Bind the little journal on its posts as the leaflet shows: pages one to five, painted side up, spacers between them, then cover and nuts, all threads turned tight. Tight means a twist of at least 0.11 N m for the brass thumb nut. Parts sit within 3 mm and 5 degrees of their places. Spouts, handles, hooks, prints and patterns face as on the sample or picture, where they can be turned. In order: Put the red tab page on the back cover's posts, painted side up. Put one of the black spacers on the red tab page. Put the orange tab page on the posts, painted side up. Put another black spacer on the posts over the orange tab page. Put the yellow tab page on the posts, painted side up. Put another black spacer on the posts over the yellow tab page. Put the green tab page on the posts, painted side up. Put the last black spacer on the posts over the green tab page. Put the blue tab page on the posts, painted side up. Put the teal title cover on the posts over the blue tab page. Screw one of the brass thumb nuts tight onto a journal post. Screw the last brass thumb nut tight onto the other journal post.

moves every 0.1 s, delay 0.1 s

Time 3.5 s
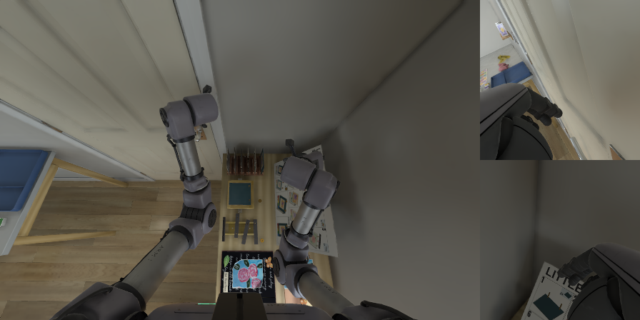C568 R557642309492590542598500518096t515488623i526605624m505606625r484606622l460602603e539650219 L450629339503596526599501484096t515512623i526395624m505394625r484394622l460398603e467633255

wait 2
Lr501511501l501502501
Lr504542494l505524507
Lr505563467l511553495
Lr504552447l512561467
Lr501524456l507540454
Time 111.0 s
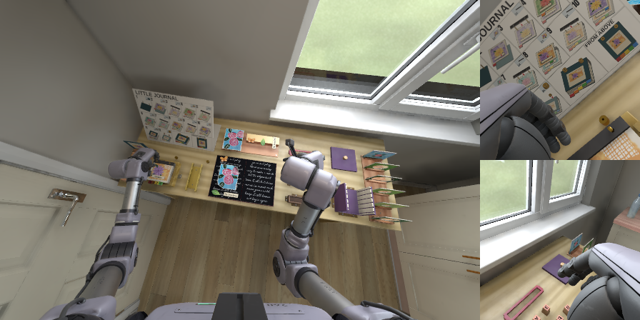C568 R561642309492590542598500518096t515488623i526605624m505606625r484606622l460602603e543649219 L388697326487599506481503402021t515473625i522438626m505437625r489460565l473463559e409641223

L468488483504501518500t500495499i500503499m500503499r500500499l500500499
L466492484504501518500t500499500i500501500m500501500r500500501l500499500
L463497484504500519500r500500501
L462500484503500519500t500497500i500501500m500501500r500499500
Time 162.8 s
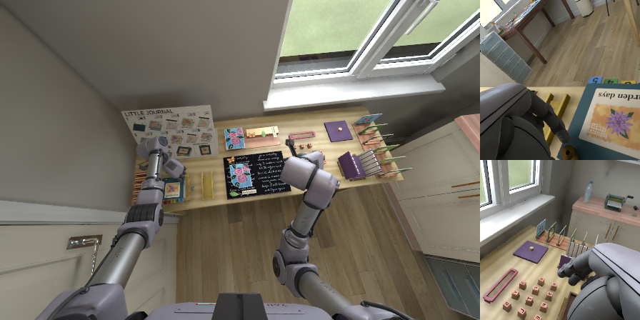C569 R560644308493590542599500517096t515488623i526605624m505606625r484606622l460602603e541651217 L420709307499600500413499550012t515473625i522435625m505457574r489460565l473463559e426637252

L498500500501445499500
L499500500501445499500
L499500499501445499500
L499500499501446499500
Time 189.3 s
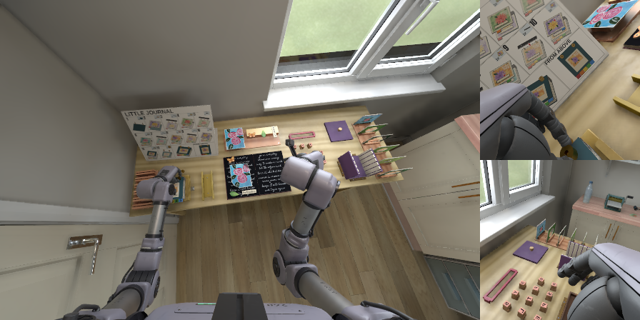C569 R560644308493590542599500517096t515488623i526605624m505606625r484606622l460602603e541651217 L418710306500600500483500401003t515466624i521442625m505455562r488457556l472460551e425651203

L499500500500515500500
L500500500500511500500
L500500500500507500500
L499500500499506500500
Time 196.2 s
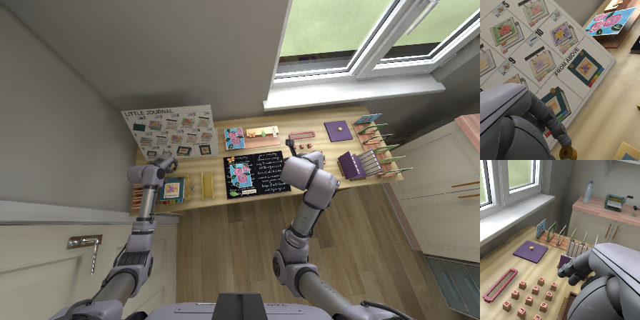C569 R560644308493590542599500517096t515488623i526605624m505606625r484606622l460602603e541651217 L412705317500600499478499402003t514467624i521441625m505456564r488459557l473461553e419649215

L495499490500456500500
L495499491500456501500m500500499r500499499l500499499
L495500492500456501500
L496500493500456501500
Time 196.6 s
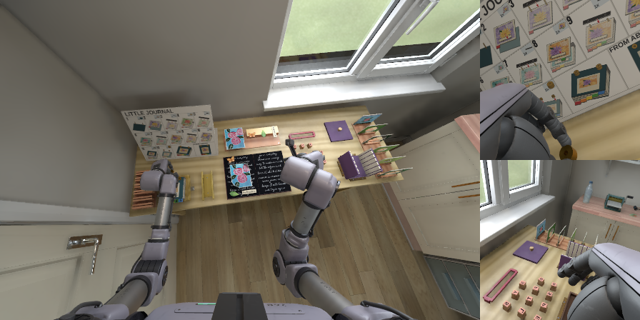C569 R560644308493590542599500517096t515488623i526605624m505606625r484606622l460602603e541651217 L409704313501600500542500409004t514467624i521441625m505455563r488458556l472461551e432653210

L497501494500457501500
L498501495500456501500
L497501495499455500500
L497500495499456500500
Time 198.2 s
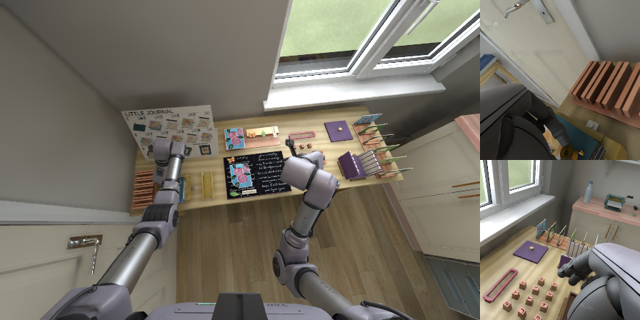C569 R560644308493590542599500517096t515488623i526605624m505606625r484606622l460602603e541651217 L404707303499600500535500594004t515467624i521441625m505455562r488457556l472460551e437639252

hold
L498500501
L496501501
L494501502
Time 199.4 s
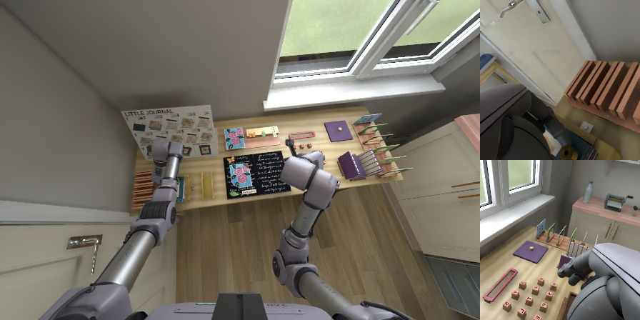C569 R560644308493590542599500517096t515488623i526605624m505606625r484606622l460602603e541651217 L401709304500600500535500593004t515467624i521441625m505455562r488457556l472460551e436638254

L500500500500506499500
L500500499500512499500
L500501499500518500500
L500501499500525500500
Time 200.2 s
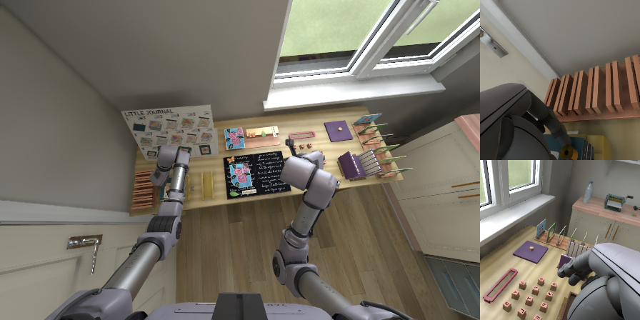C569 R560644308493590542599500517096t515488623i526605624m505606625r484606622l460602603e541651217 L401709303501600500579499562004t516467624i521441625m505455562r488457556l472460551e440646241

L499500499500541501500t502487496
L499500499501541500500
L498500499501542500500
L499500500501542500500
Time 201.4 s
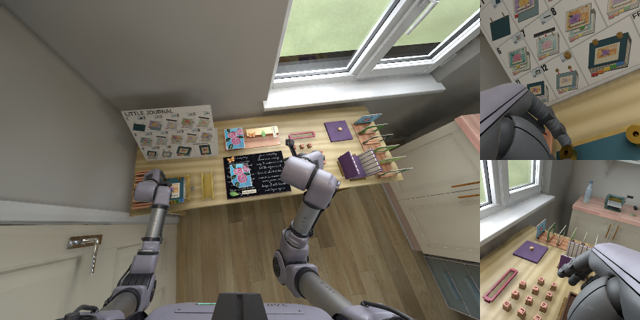C569 R560644308492590542599500517096t515488623i526605624m505606625r484606622l460602603e541651217 L400709303499600499535500406004t514467624i521441625m505455562r488457556l472460551e421650200

L499500502500542499500
L499500502500541498500
L500500502500542498500
L500499502500542499500
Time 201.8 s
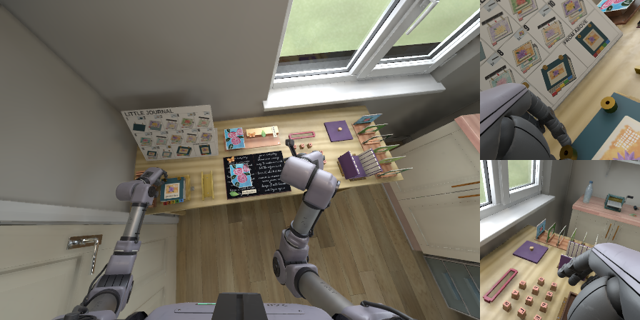C569 R560644308493590542599500517096t515488623i526605624m505606625r484606622l460602603e541651217 L400710303499600500474500403004t515467624i521441625m505455562r488457556l472460551e406644203

L500499501500541499500
L500499501499542498500
L501499502499542499500
L501499502499543499500
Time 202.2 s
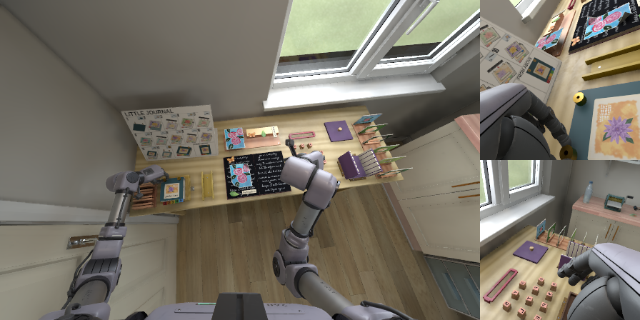C569 R560644308493590542599500517096t515488623i526605624m505606625r484606622l460602603e541651217 L400710304499600501423500436004t515467624i521441625m505455562r488457556l472460551e399640215

L502499501499541499500
L502499501499542499500
L502499500499542500500
L502499500498541500500
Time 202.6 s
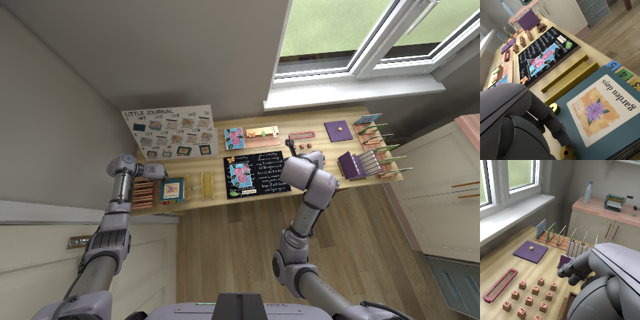C569 R560644308493590542599500517096t515488623i526605624m505606625r484606622l460602603e541651217 L400710304500600501400500494004t515467624i521441625m505455562r488457556l472460551e405637235

L502499500498541500500
L502499500499539500500
L502499499499534500500
L502498499498528500500
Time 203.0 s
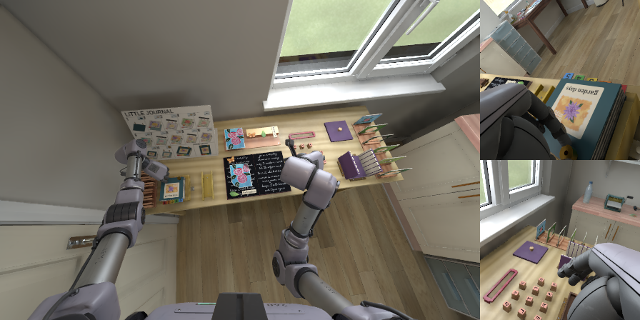C569 R560644308493590542599500517096t515488623i526605624m505606625r484606622l460602603e541651217 L401710304500600502415500552004t515467624i521441625m505455562r488457556l472460551e415632254

L502499499498522501500
L501499500499515501500
L501499500499508500500
hold
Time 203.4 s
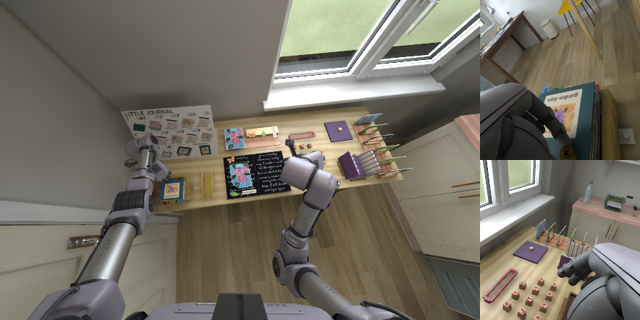C569 R560644308493590542599500517096t515488623i526605624m505606625r484606622l460602603e541651217 L401710304500600500437500577004t515467624i521441625m505455562r488457556l472460551e421628262

L500499500
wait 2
Lt503490497i499509497
Lt501497499i500503499
Lt500501500i500499500
hold
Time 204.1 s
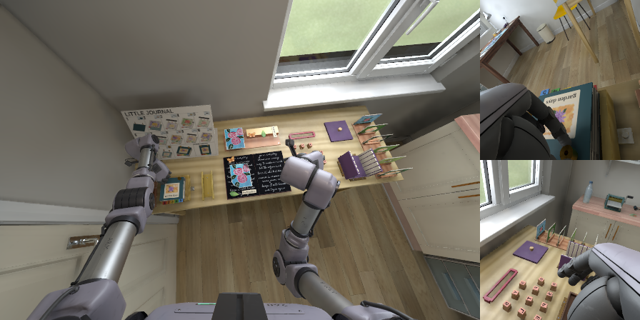C569 R560644308493590542599500517096t515488623i526605624m505606625r484606622l460602603e541651217 L401709304500600500438501579005t515468624i522441625m505455562r488457556l472460551e421627263

Lt500501500i500499500
hold
Lt500503500i500497500
hold
Li500497500m500500502r500501502l500501501
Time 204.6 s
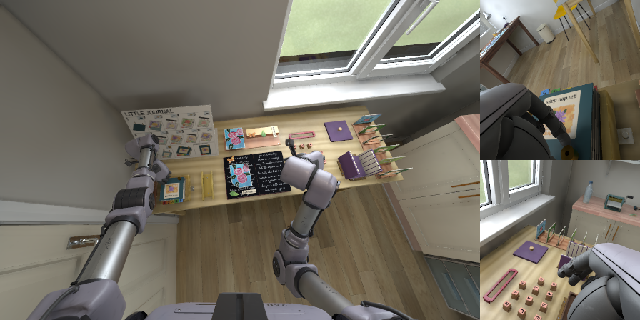C569 R560644308493590542599500517096t515488623i526605624m505606625r484606622l460602603e541651217 L401709304500600500438501579008t514470624i522439625m505455562r488457556l472460551e421627263

Li500497500m500501506r500501505l500501504
L500500500500499500500t500501500m500502507r500501505l500502506
L500499500500492500500t501501500m500501507r500501506l500501506
L499498501500484500500m500500506r500501505l500501504
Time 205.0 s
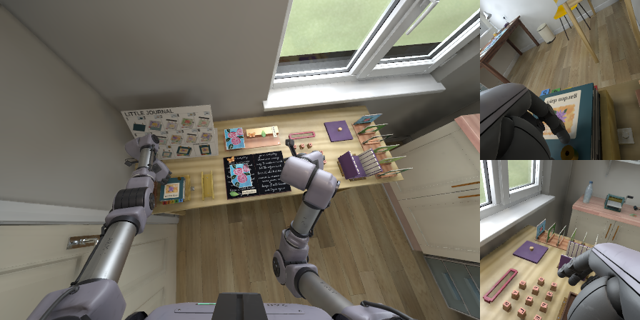C569 R560644308493590542599500517096t515488623i526605624m505606625r484606622l460602603e541651217 L401709304500600500438501578011t514472624i522435625m505456568r488458560l473462554e421627263

L498498500500475500500r500501504l500500503
L499498501501466500500r500501503
L498499500501458500500m500500501l500500501
L498500500500450500500m500500501
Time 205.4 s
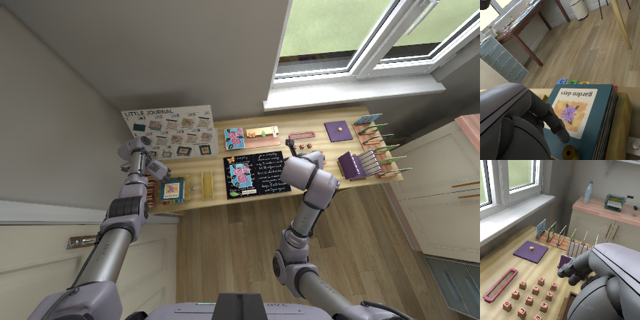C569 R560644308492590542599500517096t515488623i526605624m505606625r484606622l460602603e541651217 L401708305500600500415500552012t515473624i522434625m505457573r489460565l473462559e415631255

L498500500500446499500
L499500500501445499500
L499500499501446499500
L499500500501445499500
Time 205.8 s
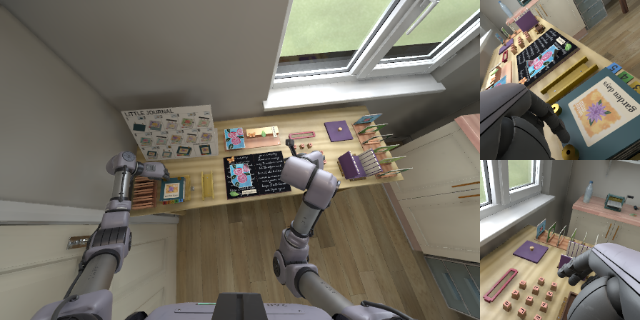C569 R560644308492590542598500517096t515488623i526605624m505606625r484606622l460602603e541651217 L400708305499600499402499478012t515473624i522434625m505457574r489460566l473462559e403638231

L499500499501445500500
L499500499502445500500
L500500499502447500500
L500500499501446500500
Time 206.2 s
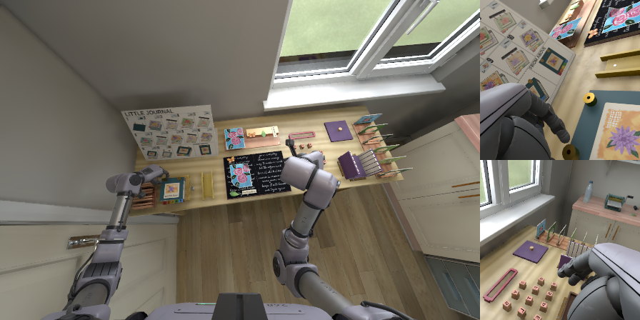C569 R560644308492590542599500517096t515488623i526605624m505606625r484606622l460602603e541651217 L399708304500600499449499414012t515473624i522434625m505457574r489460566l473462559e401641208

L501500499501446501500
L501500499501445501500
L501500499501446501500
L500500500500446502500
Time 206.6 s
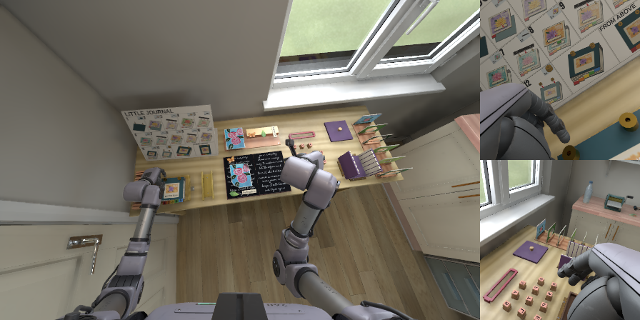C569 R560644308493590542599500517096t515488623i526605624m505606625r484606622l460602603e541651217 L399708303502600499526499404012t515473624i522434625m505457574r489460566l473462559e417649201

L501500500500446502500
L502499500500446502500
L502500499499446501500
L502500500499445501500
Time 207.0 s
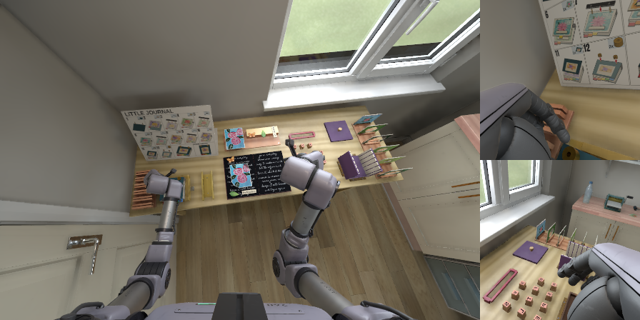C569 R560644308493590542599500517096t515488623i526605624m505606625r484606622l460602603e541651217 L399708303501600500588499452012t515473624i522434625m505457574r489460566l473462559e434653210

L502499500499446501500
L502499500499446501500
L502500501499446501500
L502500502499447500500
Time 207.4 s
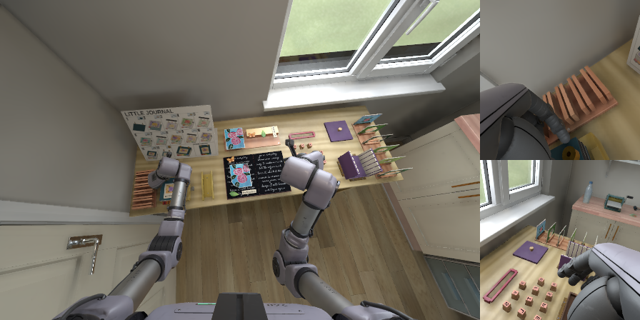C569 R560644308493590542599500517096t515488623i526605624m505606625r484606622l460602603e541651217 L400709303501600501595499531012t515473624i522434625m505457574r489460566l473462559e440650230

L501500501499453500500
L500500500498461500500
L501500500498470500500
L501500501499479500500
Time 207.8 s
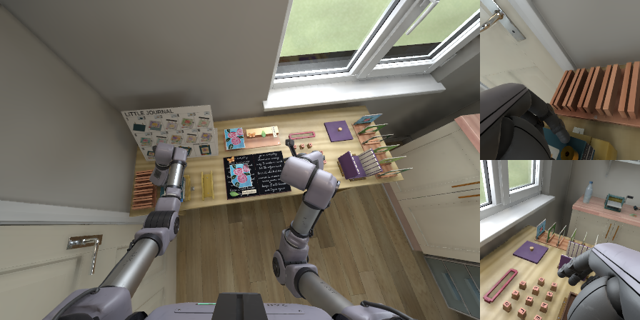C569 R560644308493590542599500517096t515488623i526605624m505606625r484606622l460602603e541651217 L401709303500600501553499585012t515473624i522434625m505457574r489460566l473462559e437642249

L500501500500490500500
hold
hold
hold
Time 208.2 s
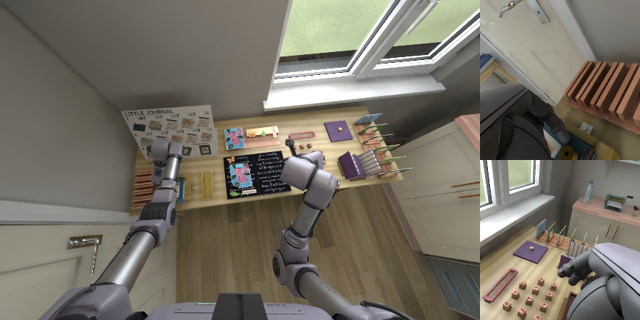C569 R560644308493590542599500517096t515488623i526605624m505606625r484606622l460602603e541651217 L401709303500600500536500593012t515473624i522434625m505457574r489460566l473462559e435638254

hold
L500501501t500496500i500504500
L499501501500505499500
L500500500500511499500i500504500
L500500499500518500500t500497500i500504500
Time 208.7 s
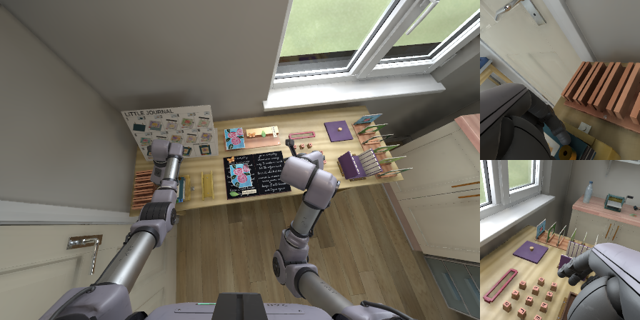C569 R560644308493590542599500517096t515488623i526605624m505606625r484606622l460602603e541651217 L400709304500600500541500591007t515470624i522438625m505457574r489460566l473462559e435638253

L500500499500525500500t500502500i500504500
L500501499500532500500i500504500
L500501499500537500500t500497499i500502499
L500501499501539500500t500491498i499507497m500500498r500499498l500500498
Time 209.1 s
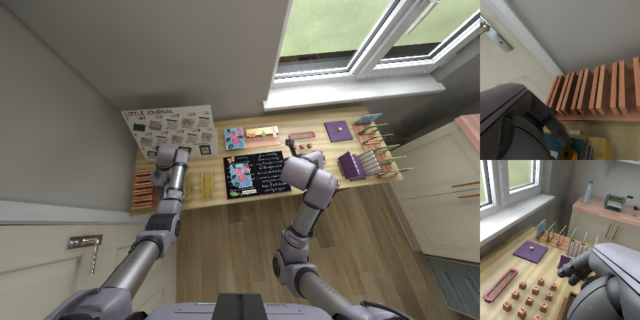C569 R560644308493590542599500517096t515488623i526605624m505606625r484606622l460602603e541651217 L401709303501600500574500568007t515471624i521441626m505457574r489460566l473462559e439644245

L499500499501541501500t501485496i499511495m500500497r500500497
L499500499501542501500i499512495m500500497l500500497
L499500499500541500500m500500497r500500497
L499500500500541500500m500500497r500500497l500500498
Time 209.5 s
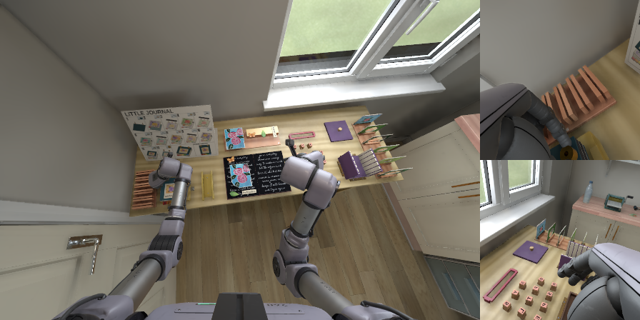C569 R560644308493590542599500517096t515488623i526605624m505606625r484606622l460602603e541651217 L400709303500600500599500512003t514468624i521442625m505456571r489460563l473462557e440651228

L499500501501541500500m500500497l500500498
L499500500501541500500m500500497r500500497l500500498
L498500500501541499500
L499500501501541499500t503488497m500500497r500499497l500499498
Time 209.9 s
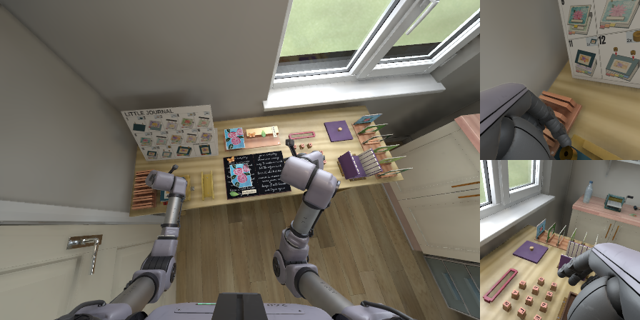C569 R560644308493590542599500517096t515488623i526605624m505606625r484606622l460602603e541651217 L400709303500600499588500452003t514468624i521442625m505456568r489460560l473462554e436653212

L499500501501541499500
L499500502501542499500m500500497r500499498l500499498
L499500501500542499500
L500500501500542499500
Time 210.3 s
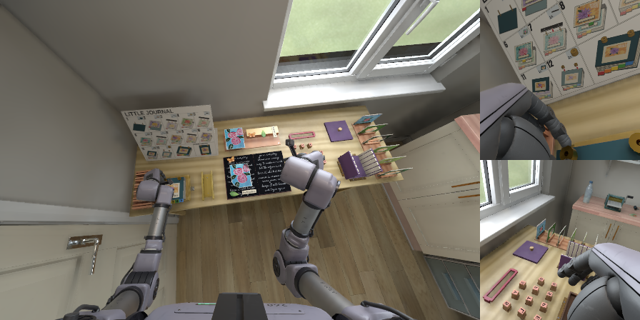C569 R560644308492590542599500517096t515488623i526605624m505606625r484606622l460602603e541651217 L400710303500600500543500410003t515468624i521442625m505456564r488459557l473461552e425651202

L500500502501542499500m500499499r500499499l500499499
L500500501500541499500
L500500501500541499500
L500500502500541498500
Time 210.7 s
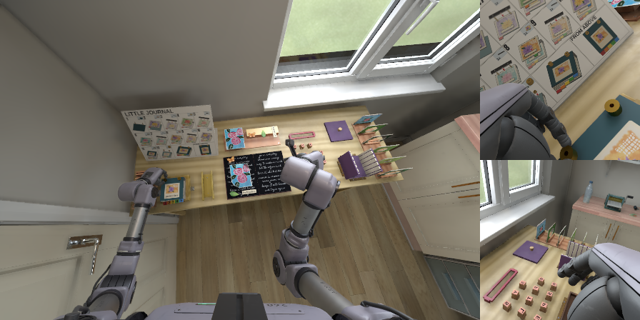C569 R560644308493590542599500517096t515488623i526605624m505606625r484606622l460602603e541651217 L400710304499600500482500402004t515467624i521442625m505456563r488458556l472460551e410646201

L500500502500542498500
L500500501499542499500
L501500501499542499500
L501500501499542499500
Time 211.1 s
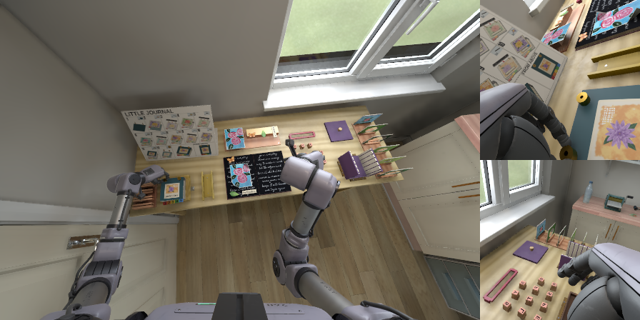C569 R560644308493590542599500517096t515488623i526605624m505606625r484606622l460602603e541651217 L400710304499600500428499431004t515467624i521442625m505455563r488458556l472460551e400641211

L501499501499541499500
L501499501499542499500
L502500500499542499500
L502500500499542499500
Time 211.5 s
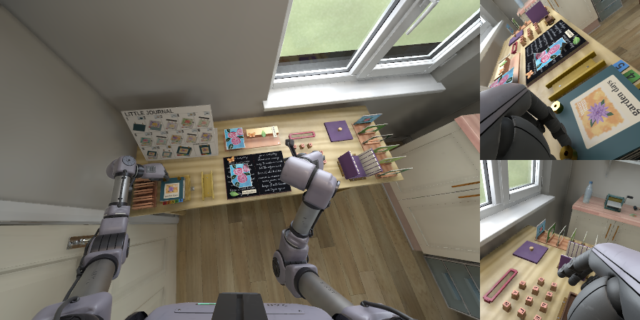C569 R560644308493590542599500517096t515488623i526605624m505606625r484606622l460602603e541651217 L400710304499600501401499486004t515467624i521442625m505455563r488458556l472460551e403639230

L502500500499542499500
L502499500498541500500
L503499500498539500500
L503499500499534500500
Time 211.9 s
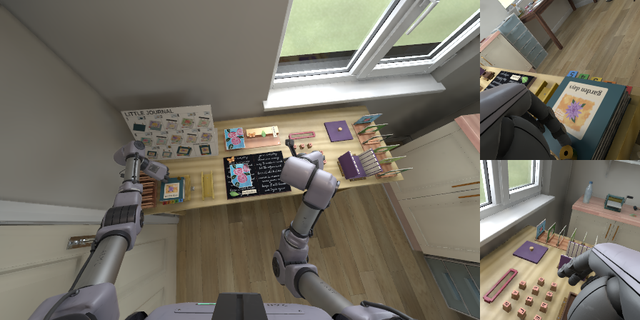C569 R560644308493590542599500517096t515488623i526605624m505606625r484606622l460602603e541651217 L401710304500600501411500546004t515467624i521442625m505455563r488458556l472460551e412633250

L502499499499528500500
L501500498499521500500
L501499499499515501500t503488496i499511496r500499500
L501499500499508501500
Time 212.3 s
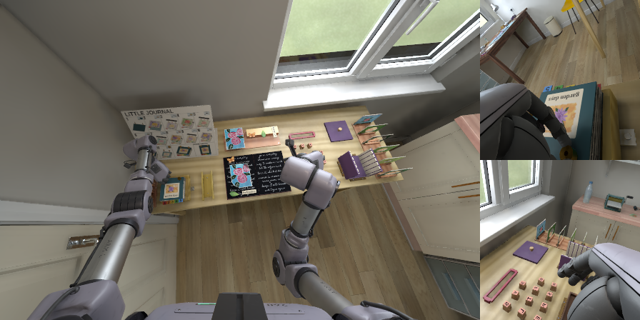C569 R560644308493590542599500517096t515488623i526605624m505606625r484606622l460602603e541651217 L401710304501600501435500576004t515468624i521442625m505455563r488458556l472460551e420629261

L501500500
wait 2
Lt502491498i499509497
Lt501497499i500503499
Lt500501500i500499500
hold
Lt500501500i500499500
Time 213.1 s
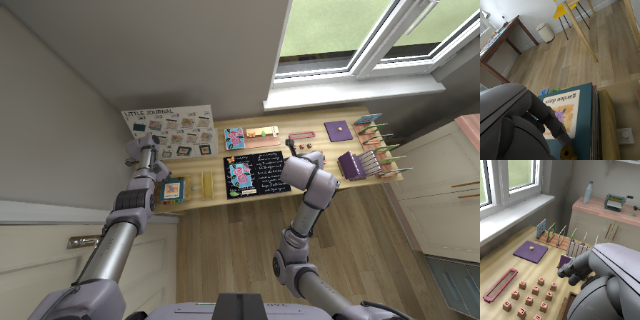C569 R560644308493590542599500517096t515488623i526605624m505606625r484606622l460602603e541651217 L401710304500600500438500579006t515469624i522440625m505455563r488457556l472460551e421628262

Li500499500
Lt500503500i500497500
hold
Lm500500501
Li500498500m500501505r500502504l500501504
L500500500500499500500t500501500i500498500m500502507r500503507l501502505
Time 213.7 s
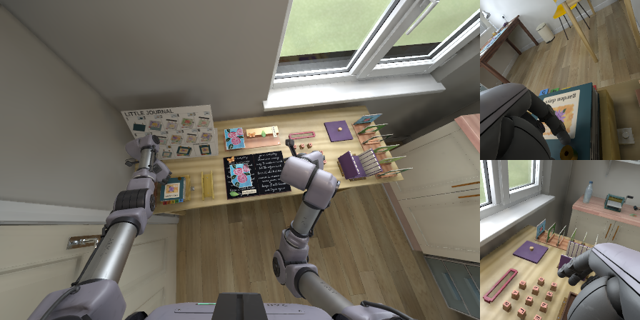C569 R560644308493590542599500517096t515488623i526605624m505606625r484606622l460602603e541651217 L401710304500600500438500579011t515472624i522437625m505455564r488457556l472460551e421628262

L499499501500492500500i500498500m500501507l501502506
L498498502500484500500m500500506r500501505l500501504
L498497502500475500500r500500504l500500503
L499498501500467500500l500500502
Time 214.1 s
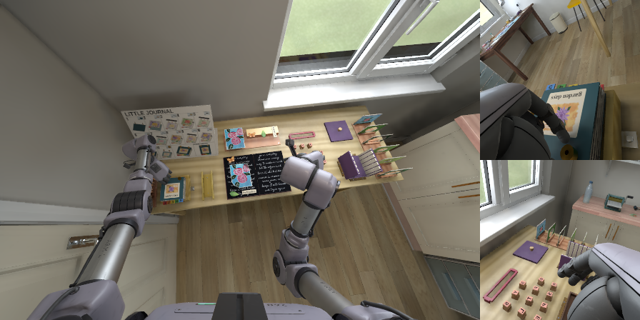C569 R560644308493590542599500517096t515488623i526605624m505606625r484606622l460602603e541651217 L401709304500600500426500567012t515473624i522435625m505457572r489460564l473462558e419628261

L498499500500457500500i500499500m500500501
L498499500501449500500m500500501
L498500500501447499500
L499500499501446499500
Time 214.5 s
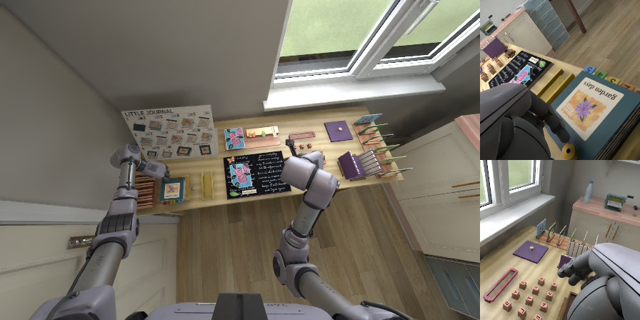C569 R560644308492590542598500517096t515488623i526605624m505606625r484606622l460602603e541652217 L400708305499600499400499507012t515473624i522434625m505457574r489460566l473463559e409635244

L499500500501446499500
L499500499501446499500
L499500499502446500500
L499500499502445500500
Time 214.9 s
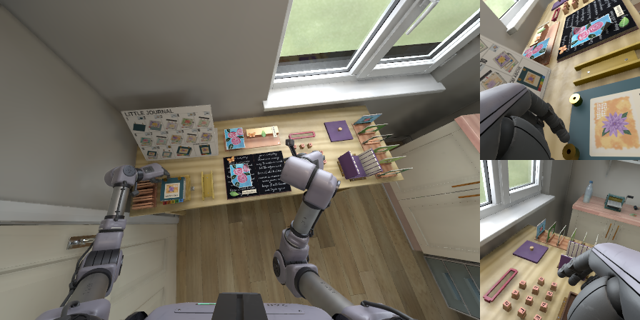C569 R560644308492590542598500517096t515488623i526605624m505606625r484606622l460602603e541651217 L399709304500600498425498434012t515473624i522434625m505457574r489460566l473463559e400640219

L500500499502446500500
L500500499501447500500
L501499499501445501500
L501500499501445501500
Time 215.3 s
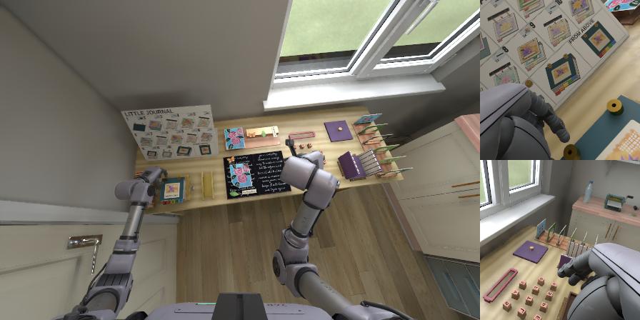C569 R560644308493590542599500517096t515488623i526605624m505606625r484606622l460602603e541651217 L399709304501600499497499400012t515473624i522434625m505457574r489460566l473463559e407645202

L501500499501446501500
L501500499500445502500
L501500499500446502500
L501499500500447502500
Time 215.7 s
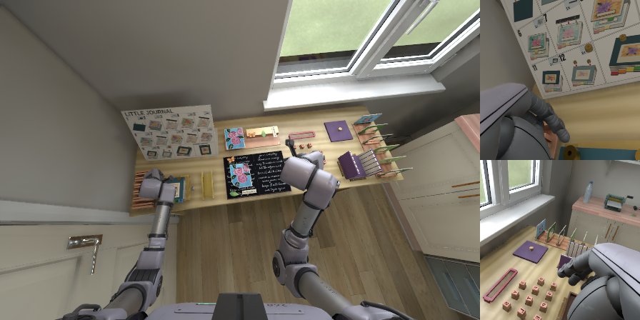C569 R560644308493590542599500517096t515488623i526605624m505606625r484606622l460602603e541651217 L400709303502600500570499429012t515473624i522434625m505457574r489460566l473463559e427652204

L501499500499446501500
L502499500499446501500
L502499500499446501500
L502500501499446501500
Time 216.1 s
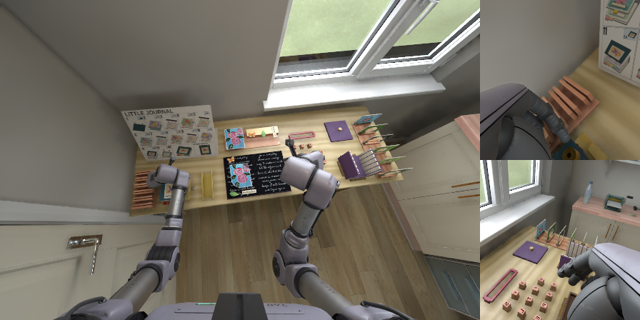C569 R560644308493590542599500517096t515488623i526605624m505606625r484606622l460602603e541651217 L400709303501600501600499501012t515473624i522434625m505457574r489460566l473463559e439652220

L502500501499445501500
L502500501498447500500
L501500501498453500500
L501499501499461500500
